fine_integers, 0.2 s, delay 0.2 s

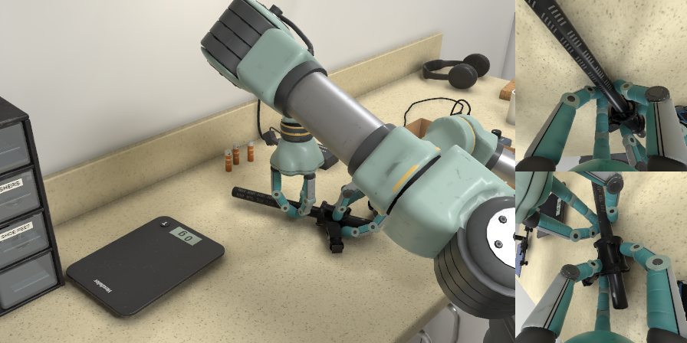R 472 304 943, -4 77 -63, 18 -62 -77, 33, tips 0 -2 145, 40 16 149, -21 18 149. L 505 381 932, -5 -2 -100, 88 -47 -4, 10, tips 0 30 146, 4 -2 146, -6 -1 146. Camera -389 438 1514, 87 1 -49, 2 -100 0
47212,30401,94282,-22429,-2241,-514,3250,0,-170,14520,4001,1638,14925,-2092,1835,14879,50483,38130,93229,-26801,-16171,833,1033,0,2955,14578,386,-172,14561,-561,-114,14622

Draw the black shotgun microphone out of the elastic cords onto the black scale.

47079,30273,94323,-22431,-2219,-464,1715,0,1075,13710,1674,750,14358,-1554,1401,14697,50739,38613,92820,-29235,-17601,-2324,2762,0,348,13387,-2675,1577,11627,2684,1525,11605
